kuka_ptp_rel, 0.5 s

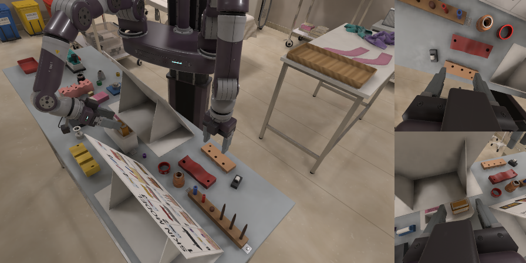R joints -3 67 13 60 -146 -84 17, 440 -43 1026, -59 52 -61, 57 81 14, 71. L joints 24 34 18 110 1 18 -42, 388 333 1025, 0 -1 -100, -29 -96 0, 66. Torso joints 869. Base. Camera 934 456 1611, -68 -24 -69, -38 92 6

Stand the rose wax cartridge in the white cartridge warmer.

R: PTP_REL {A1 10.56, A2 -19.52, A3 14.80, A4 22.63, A5 28.11, A6 18.94, A7 -24.68}
R: GRIP(66.4)
L: PTP_REL {A1 0.01, A2 0.08, A3 -0.02, A4 -0.09, A5 0.00, A6 0.05, A7 -0.01}
